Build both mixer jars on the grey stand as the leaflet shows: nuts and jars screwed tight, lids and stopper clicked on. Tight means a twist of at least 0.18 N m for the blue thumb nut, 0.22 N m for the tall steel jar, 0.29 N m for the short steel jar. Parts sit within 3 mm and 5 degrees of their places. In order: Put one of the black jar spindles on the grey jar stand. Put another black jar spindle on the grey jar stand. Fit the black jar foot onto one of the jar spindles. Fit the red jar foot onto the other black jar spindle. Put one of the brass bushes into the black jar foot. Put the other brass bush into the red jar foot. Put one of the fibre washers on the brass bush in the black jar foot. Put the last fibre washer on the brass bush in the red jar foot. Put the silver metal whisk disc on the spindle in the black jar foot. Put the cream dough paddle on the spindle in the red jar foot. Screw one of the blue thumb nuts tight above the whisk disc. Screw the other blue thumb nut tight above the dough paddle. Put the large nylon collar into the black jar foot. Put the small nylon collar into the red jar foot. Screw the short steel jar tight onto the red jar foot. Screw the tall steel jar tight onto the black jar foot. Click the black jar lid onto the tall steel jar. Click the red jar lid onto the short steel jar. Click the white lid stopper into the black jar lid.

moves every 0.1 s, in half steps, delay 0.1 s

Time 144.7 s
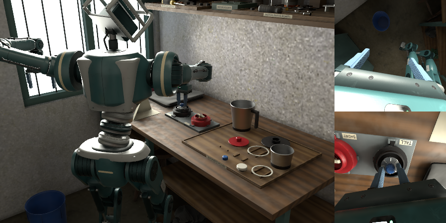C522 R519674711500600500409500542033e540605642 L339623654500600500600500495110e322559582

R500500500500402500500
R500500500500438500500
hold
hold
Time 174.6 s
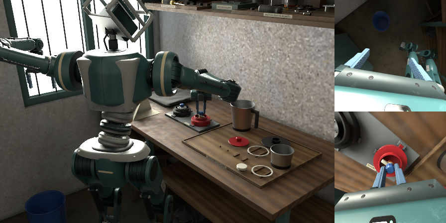C522 R543674677501600500595499469025e566619606 L339623654500600500600500495110e322559582

R500504500500606500500
R502504501500608500500
R502504501499608502500
R502504501500608500500
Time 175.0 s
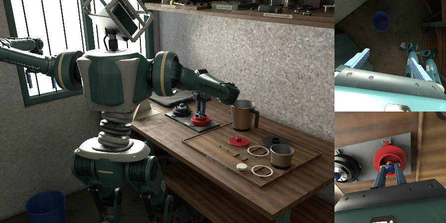C522 R543674677501600500544499410025e565622606 L339623654500600500600500495110e322559582

R500504500500608500500
R500504500500608500500
R502504501500608500500
R502504501500608500500
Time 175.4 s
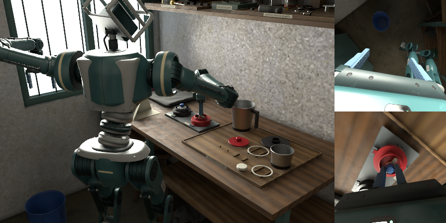C522 R543674677501600500466500406025e563626605 L339623654500600500600500495110e322559582

R502504501500600500500
R500504500500564500500
hold
hold
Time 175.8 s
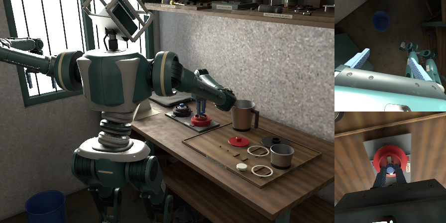C522 R543674677500600500421500439025e562628605 L339623654500600500600500495110e322559582

hold
R500502500500454500510
R500500500500408500508
R500500500500390500500
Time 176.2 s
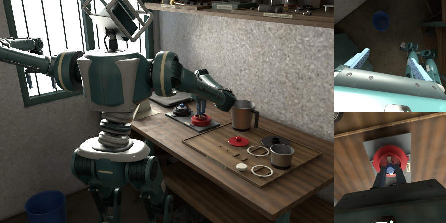C522 R543674677501600500428500431027e562628605 L339623654500600500600500495110e322559582

R500498500502390501500
R500498500502390501500
R500498500500390500500
R500500500500390500500
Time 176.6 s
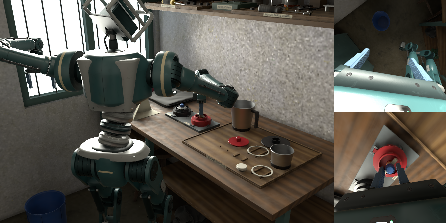C522 R543674677500600500511500401033e565623606 L339623654500600500600500495110e322559582

R500500500500390500500
R500500500503390500500
R500500500502390501500
R500500500500390500500
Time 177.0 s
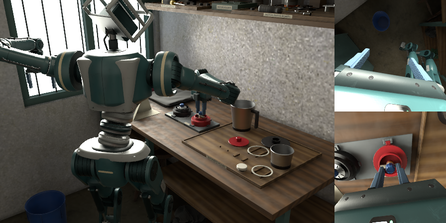C522 R543674677501600500580500441033e566620606 L339623654500600500600500495110e322559582

R500500500500390500500
R500500500500390500500
R500500500500390500500
R500500500500390500500
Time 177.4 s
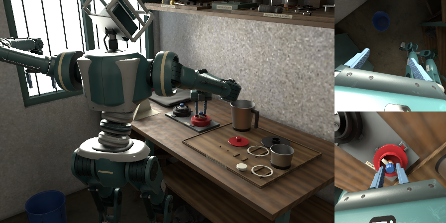C522 R543674677501600499598499519033e567617606 L339623654500600500600500495110e322559582

R500500500502390501500
R500500500502390501500
R500500500500390500500
R500500500500390500500
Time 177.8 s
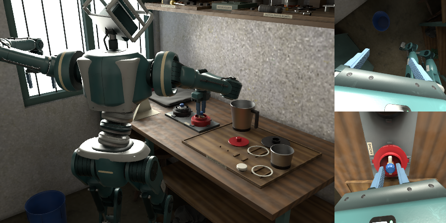C522 R543674677501600500553500585033e568614607 L339623654500600500600500495110e322559582

R500500500500390500500
R500500500500390500500
R500500500500390500500
R500500500500390500500
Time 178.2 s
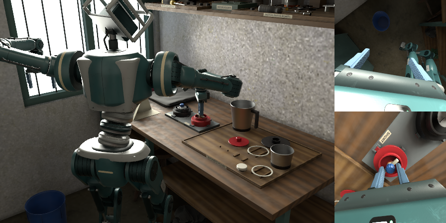C522 R543674677501600500474501597033e569612607 L339623654500600500600500495110e322559582

R500500500500390500500
R500500500500390500500
R500500500500390500500
R500500500500390500500
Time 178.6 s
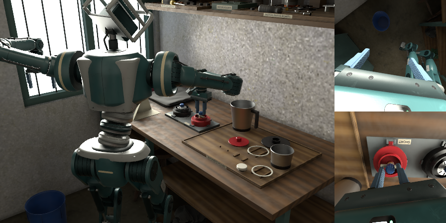C522 R543674677501600500412501547033e569610607 L339623654500600500600500495110e322559582

R500500500500398500500
R500500500499436502500
R500500500500476500500
R500500500500496500500
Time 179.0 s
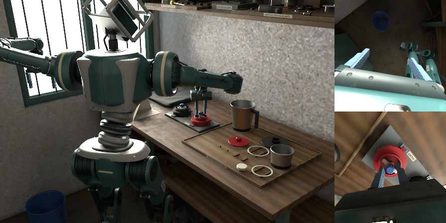C522 R543674677500600499401500490033e570609608 L339623654500600500600500495110e322559582

hold
hold
R500500500500546500485
R500500500500592500500
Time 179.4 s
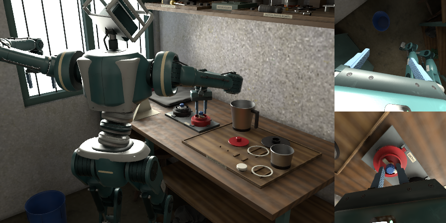C522 R543674677500600500400500493033e570610608 L339623654500600500600500495110e322559582

R500500500500608500500
R500500500500610500500
R500500500500610500500
R500500500500610500500
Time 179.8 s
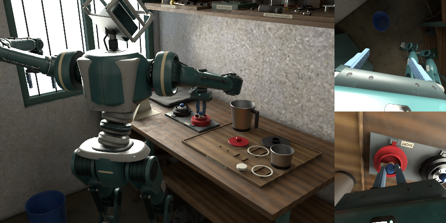C522 R543674677500600500426500567025e569612607 L339623654500600500600500495110e322559582

R500500500500610500504
R500500500500610500500
R500500500500610500500
R500500500500610500500
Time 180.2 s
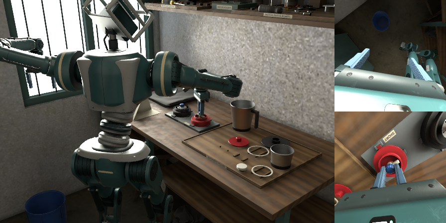C522 R543674677501600500498500600025e569614607 L339623654500600500600500495110e322559582

R500500500500610500500
R500500500499612502500
R500500500499610502500
R498500499498610499500
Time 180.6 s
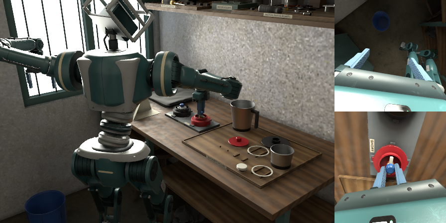C522 R543674677500600500572500569025e568616606 L339623654500600500600500495110e322559582

R498500499498610499500
R498500499500610500500
R500500500499610502500
R500500500499610502500
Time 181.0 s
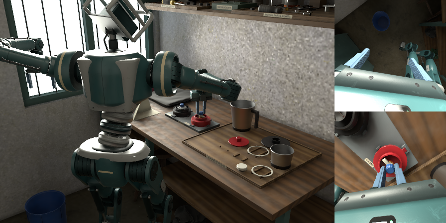C522 R543674677501600500600499494025e567619606 L339623654500600500600500495110e322559582

R498500499499610502500
R498500499500610500500
R500500500500608500500e497506500
R500500500500610500500
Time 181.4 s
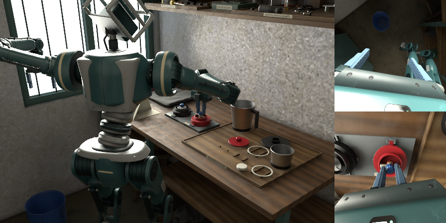C522 R543674677501600500564499423025e566621606 L339623654500600500600500495110e322559582

R500500500500612500500
R500500500500610500500
R500500500499610502500
R500500500499610502500
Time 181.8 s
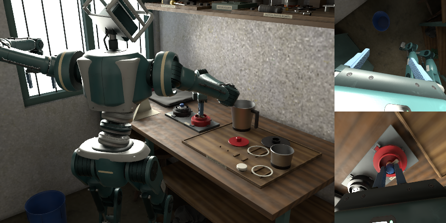C522 R543674677501600500487500401025e564624605 L339623654500600500600500495110e322559582

R500500500500610500500
R500500500500602500500
R500500500500564500500
R500500500500524500500
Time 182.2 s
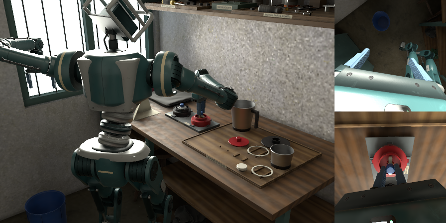C522 R543674677500600500423500437025e563627605 L339623654500600500600500495110e322559582

hold
hold
R500500500500454500510
R500500500500408500509
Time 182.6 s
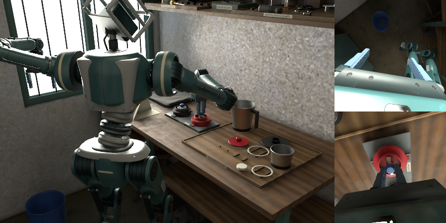C522 R543674677501600500422501437025e563626605 L339623654500600500600500495110e322559582

R502500501500390500500
R500500500500390500500
R500500500500390500500
R498500499500390500500
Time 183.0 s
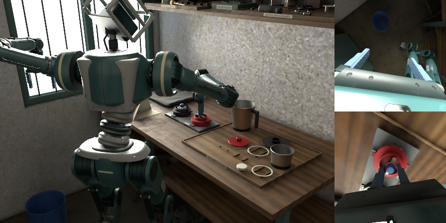C522 R543674677500600500491500400034e565623605 L339623654500600500600500495110e322559582

R500500500501390498500
R500500500501390498500
R500498500500390500500
R500500500500390500500
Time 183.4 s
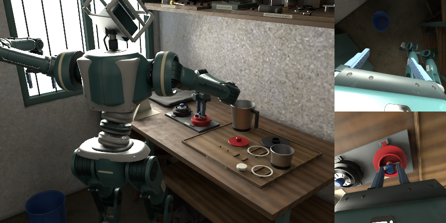C522 R543674677501600500567499426034e566620606 L339623654500600500600500495110e322559582

R500500500500390500500
R500500500500388500500
R500500500500390500500
R500500500500390500500
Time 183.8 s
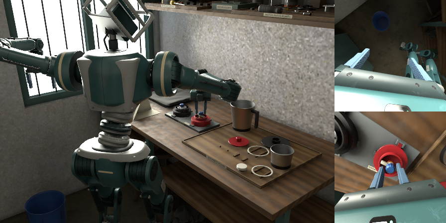C522 R543674677501600500600499499034e567617606 L339623654500600500600500495110e322559582

R500500500500390500500
R500500500500390500500
R500500500499390502500
R500498500500390503500
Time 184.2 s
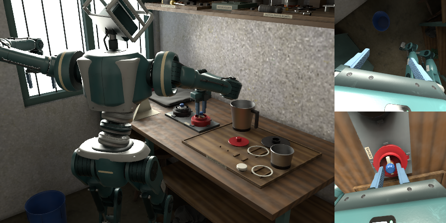C522 R543674677501600500569499573034e568614607 L339623654500600500600500495110e322559582

R500500500502390501500
R500500500501390498500
R500500500500390500500
R500500500500390500500
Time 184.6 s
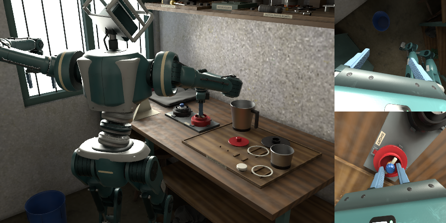C522 R543674677501600500493500600034e569612607 L339623654500600500600500495110e322559582

R500500500500390500500
R500500500500388500500
R500500500500390500500
R500500500500390500500
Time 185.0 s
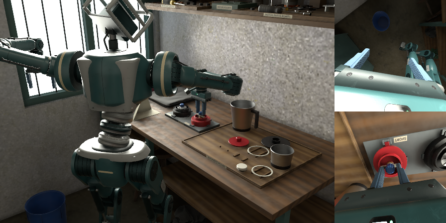C522 R543674677501600500422501563034e569611607 L339623654500600500600500495110e322559582

R500500500500390500500
R500500500500396500500
R500500500500436500500
R500500500500476500500
